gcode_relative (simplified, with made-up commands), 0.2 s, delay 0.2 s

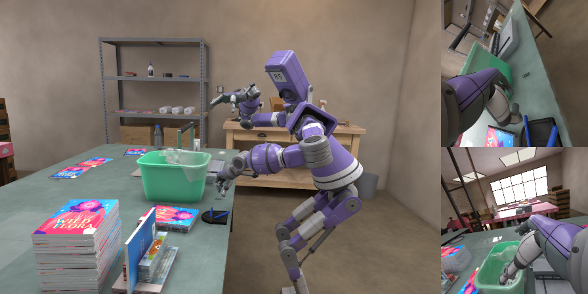R 482 -3 430, 31 73 -61, 95 -19 25, 96, tips 15 -12 123, 21 106 124, 4 106 125, -13 107 122. L 461 292 71, 38 13 -92, -37 93 -2, 13, tips 17 -28 106, 17 -67 108, 6 -44 74, -10 -40 66. Camera 356 1422 548, 9 -97 -22, -100 -10 2

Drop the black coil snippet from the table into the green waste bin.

T2 G91 G1 X4.4 Y-31.7 Z-9.8 A0.1 B0.6 C-6.1 S12.7
